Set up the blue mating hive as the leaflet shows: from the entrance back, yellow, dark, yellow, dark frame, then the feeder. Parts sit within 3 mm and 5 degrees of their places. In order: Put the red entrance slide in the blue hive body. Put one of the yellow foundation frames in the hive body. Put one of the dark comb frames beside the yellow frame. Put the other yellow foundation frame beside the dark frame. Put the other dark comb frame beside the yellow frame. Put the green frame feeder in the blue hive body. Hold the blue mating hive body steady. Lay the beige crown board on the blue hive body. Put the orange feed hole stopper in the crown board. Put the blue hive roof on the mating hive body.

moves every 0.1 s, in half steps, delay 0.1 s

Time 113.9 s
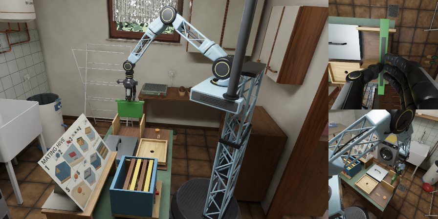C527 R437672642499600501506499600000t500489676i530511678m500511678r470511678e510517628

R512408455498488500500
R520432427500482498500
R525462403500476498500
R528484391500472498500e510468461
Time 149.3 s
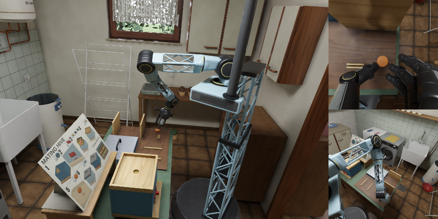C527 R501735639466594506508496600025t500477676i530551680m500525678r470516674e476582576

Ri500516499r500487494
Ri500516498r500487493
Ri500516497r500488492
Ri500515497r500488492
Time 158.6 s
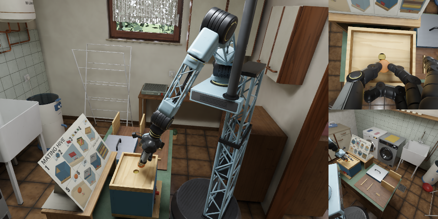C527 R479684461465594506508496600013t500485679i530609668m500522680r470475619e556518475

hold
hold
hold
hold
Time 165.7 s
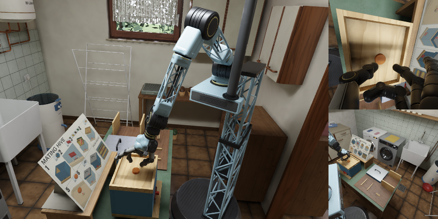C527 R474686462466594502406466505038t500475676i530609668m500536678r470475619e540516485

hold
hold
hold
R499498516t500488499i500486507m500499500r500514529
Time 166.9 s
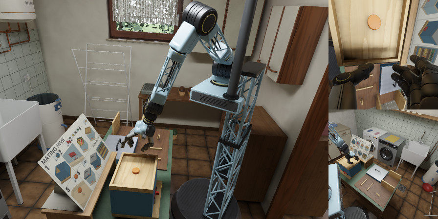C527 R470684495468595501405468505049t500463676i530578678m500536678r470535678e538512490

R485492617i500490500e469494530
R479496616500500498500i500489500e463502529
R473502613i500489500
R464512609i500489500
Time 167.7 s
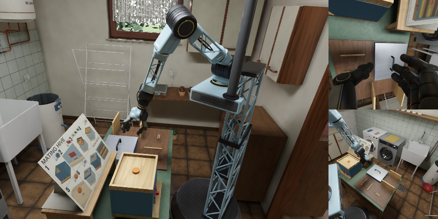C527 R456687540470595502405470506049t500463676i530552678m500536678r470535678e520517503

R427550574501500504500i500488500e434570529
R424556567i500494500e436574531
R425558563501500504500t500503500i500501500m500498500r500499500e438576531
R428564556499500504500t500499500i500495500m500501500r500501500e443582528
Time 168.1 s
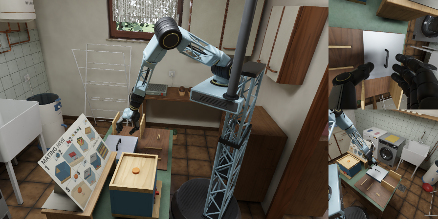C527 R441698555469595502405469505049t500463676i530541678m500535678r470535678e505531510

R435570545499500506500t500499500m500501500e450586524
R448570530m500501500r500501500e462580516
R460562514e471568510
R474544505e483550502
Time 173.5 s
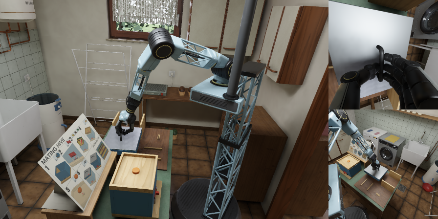C527 R436704562466594502406466506006t500479675i530508678m500509677r470509678e498544512

R579414486e558414480
R581416485e561414485
R580416483e566412490
R578418472e574412491
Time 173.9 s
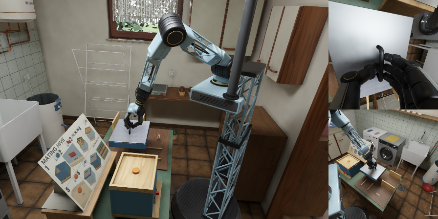C527 R452687559466594502406466506006t500479675i530508678m500509677r470509678e510527506

R574422461e579414495
R568430441
R557440425
R544452409
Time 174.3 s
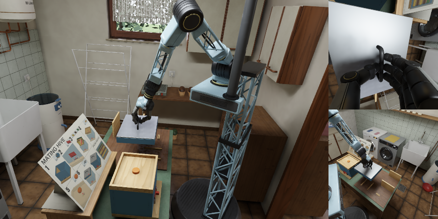C527 R466672549466594502406466506006t500479675i530508678m500509677r470509678e526509503

R532466399
R516480391e550468497
R506490387e536480496
R503496384e520488502
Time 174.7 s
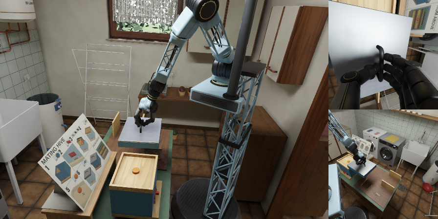C527 R472666528466594503406466506006t500479675i530508678m500509677r470509678e540498502

R500496385e508486512
R502498388e497490516
R502498388
R500498387
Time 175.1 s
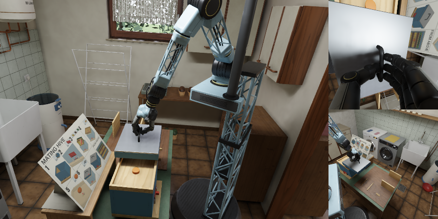C527 R472666505466594503406466506006t500479675i530508678m500509677r470509678e543496503

R500496387
R500496389
R502496390
R501496400496498499500
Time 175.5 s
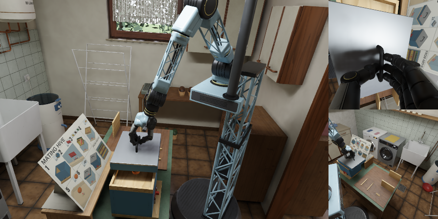C527 R471666481466594503406466506006t500479675i530508678m500509677r470509678e540497504

R501498412
R500506433
R502514451
R502518474
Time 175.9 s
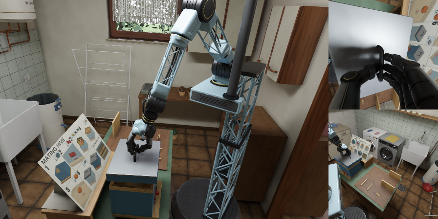C527 R471668464466594502406466506006t500479675i530508678m500509677r470509678e537501501

R501514488
R502508500
Ri500485493r500487494
R502496502
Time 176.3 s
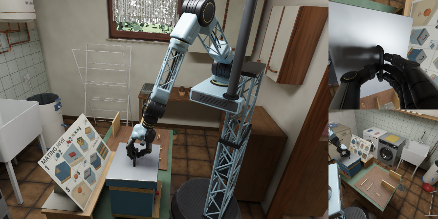C527 R471671462466594502406466506006t500479675i530508678m500509677r470509678e537505498

hold
hold
hold
hold
R502496500502502500500
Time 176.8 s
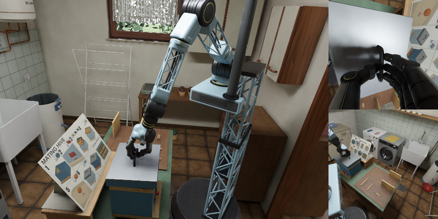C527 R471671462466594501406466506006t500479675i530508678m500509677r470509678e537505498

R500500500502502502500
R500502500502502502500
R502504498500502502500
R502502500500504502500
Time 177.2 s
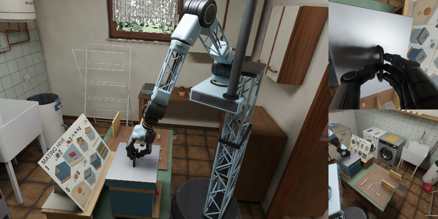C527 R470672462465594503407465507006t500479675i530508678m500509677r470509678e538506496

R502504502
R502504500
R502506498
R502506500
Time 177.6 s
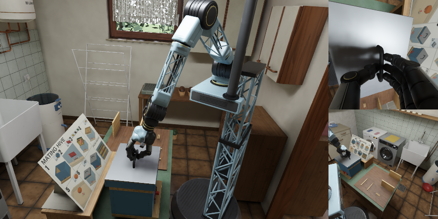C527 R470674462465593503407464508006t500479675i530508678m500509677r470509678e539507494

R502506500
R502504502
R502506502
R502506502
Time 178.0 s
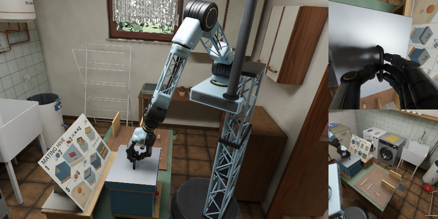C527 R471676462465593503407464508006t500479675i530508678m500509677r470509678e539509492

R502506500
R500506500
R502506500
R502506500
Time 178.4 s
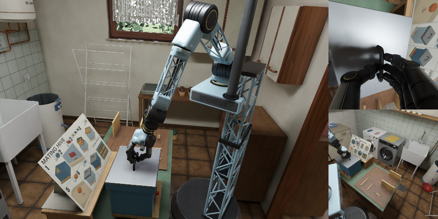C527 R470678462465593503407464508006t500479675i530508678m500509677r470509678e539511490

R502506500500500502500
R502506500
R502506500
R502506502
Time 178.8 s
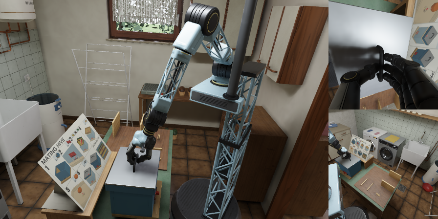C527 R471680462464593503407464508006t500479675i530508678m500509677r470509678e540513488

R502506502
R502506500
R502506500
R502506502
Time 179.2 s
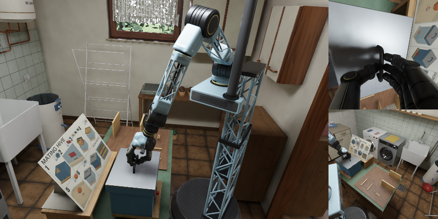C527 R471682462464593503407464508006t500479675i530508678m500509677r470509678e540514486

R500506502
R500506500
R502506500
R503504503
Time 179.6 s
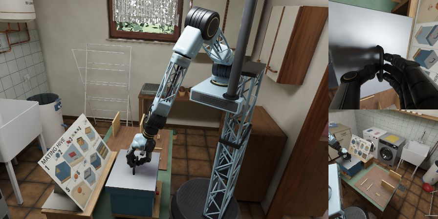C527 R470685462464593503407464508006t500479675i530508678m500509677r470509678e540516485

hold
R502496502
hold
hold
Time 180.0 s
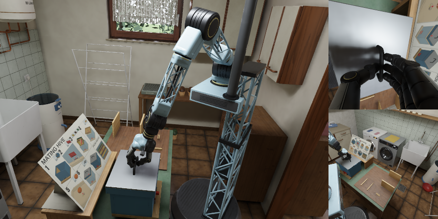C527 R471685462464593503407464508006t500479675i530508678m500509677r470509678e541517484

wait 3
R500500500t500511496i500492496m500495498r500493497
Rt500501500i500499500m500499500r500499500
Rt500499500i500501500m500501500r500501500
hold
R502500500t500500499i500501500m500501500r500501500
Rt500500499i500501500m500501500r500501500
Rt500498500i500503500m500503500r500503500
Rt500497500
Rt500498500
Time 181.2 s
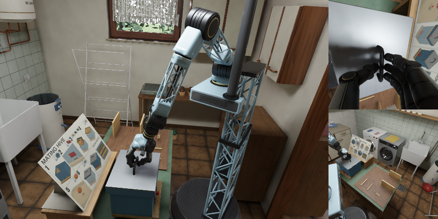C527 R471685462464593503407464508012t500476675i530511679m500512678r470512678e541517484

Ri500503500m500505500r500504500
Ri500506499m500506500r500506500
Rt500501500i500506499r500505500
Rt500502501i500505500
Rt500503500
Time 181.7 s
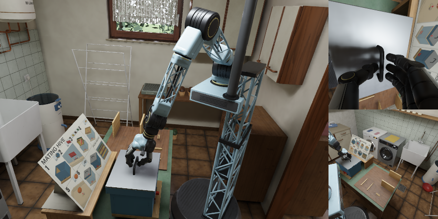C527 R471685462464593503407464508020t500475675i530517678m500518678r470518678e541517484

Rt500503500
R502494500t500497500i500506500m500506500r500506500
R504486501t500492500i500509500m500509500r500509500
R510472500t500489500i500511500m500512500r500512500
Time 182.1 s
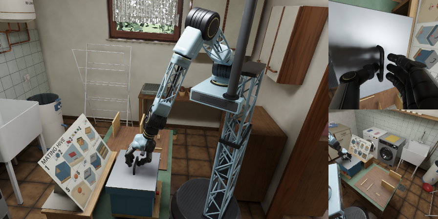C527 R471685462464593503407464508020t500477676i530520678m500520678r470520678e541516485

R518458500500502500500t500488500i500512500m500512500r500512500
R533442497500504500500t500488500i500512500m500512500r500512500
R548432498498506500500t500488500i500512500m500511500r500511500
R560432497496508501500t500488500i500511500m500511500r500511500
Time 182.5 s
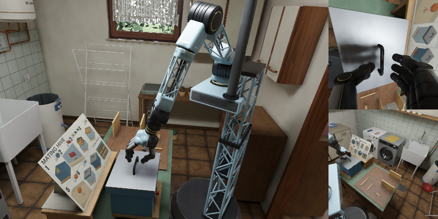C527 R475677461464593503407464510047t500464676i530534678m500534678r470534678e544509488

R570442497496512501500t500488500i500511500m500511500r500511500
R570456497496514501500t500488500i500512500m500512500r500512500
R560466497496512501500t500487500i500512500m500512500r500512500
R544476497496508501500t500487500i500512500m500512500r500512500
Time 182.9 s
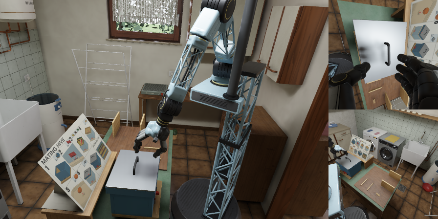C527 R488664461463593502409463518074t500450676i530548678m500548678r470548678e557498491

R529486498498506500500t500487500i500511500m500511500r500511500
R516492500500504500500i500509500m500509500r500509500
hold
R502498500
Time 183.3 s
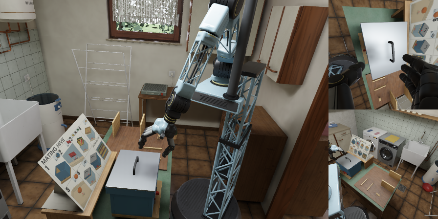C527 R495661460463593502410463523102t500436676i530562679m500561678r470561679e564495491

hold
hold
R502500500
hold
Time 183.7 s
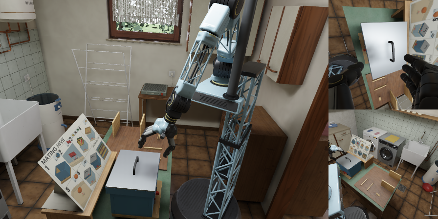C527 R495661460463593502410463523106t500434676i530564678m500564678r470564679e565495491

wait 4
R500500500
hold
R500502502
hold
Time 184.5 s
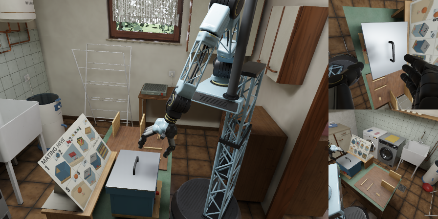C527 R495661460463593502410463523106t500434676i530564678m500564678r470564679e565495491

hold
R500498500
hold
hold
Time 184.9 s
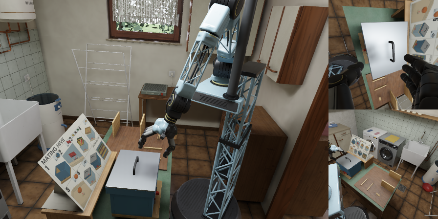C527 R495661460463593502410463523106t500434676i530564678m500564678r470564679e565495491

hold
hold
hold
hold
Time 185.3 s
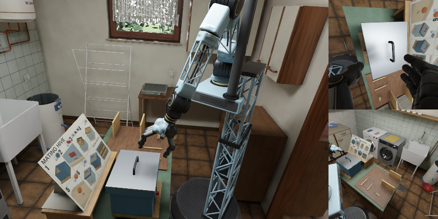C527 R495661460463593502410463523106t500434676i530564678m500564678r470564679e565495491

done
